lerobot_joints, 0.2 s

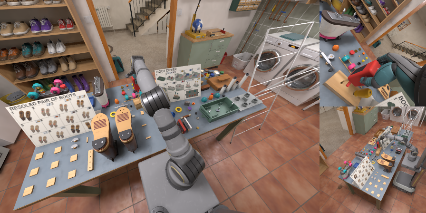R joints -19 41 -28 60 25 44 -18, 669 52 273, 3 -6 -100, 99 15 2, 36, tips 21 15 104, 17 63 105, 2 63 105. Torso joints 573. Base. Head -22 50. Camera 12 130 741, 60 -24 -77, -37 -93 0
{"j1.pos": -19.3, "j2.pos": 41.3, "j3.pos": -27.5, "j4.pos": 60.5, "j5.pos": 25.3, "j6.pos": 44.4, "j7.pos": -17.9, "grip.pos": 44, "thumb_x.pos": 21.0, "thumb_y.pos": 14.8, "thumb_z.pos": 104.4, "index_x.pos": 17.1, "index_y.pos": 63.2, "index_z.pos": 105.2, "middle_x.pos": 2.1, "middle_y.pos": 63.0, "middle_z.pos": 105.3, "t1.pos": 573.4, "forward.pos": 0.0, "left.pos": 0.0, "turn_left.pos": 0.0, "pan.pos": -21.9, "tilt.pos": 50.0}

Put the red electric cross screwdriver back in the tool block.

{"j1.pos": -19.4, "j2.pos": 40.9, "j3.pos": -27.6, "j4.pos": 60.5, "j5.pos": 25.1, "j6.pos": 44.7, "j7.pos": -17.8, "grip.pos": 26, "thumb_x.pos": 20.1, "thumb_y.pos": 42.3, "thumb_z.pos": 96.4, "index_x.pos": 16.7, "index_y.pos": 47.5, "index_z.pos": 101.3, "middle_x.pos": 3.7, "middle_y.pos": 52.4, "middle_z.pos": 101.9, "t1.pos": 573.5, "forward.pos": 0.0, "left.pos": -0.1, "turn_left.pos": 0.0, "pan.pos": -21.9, "tilt.pos": 49.9}
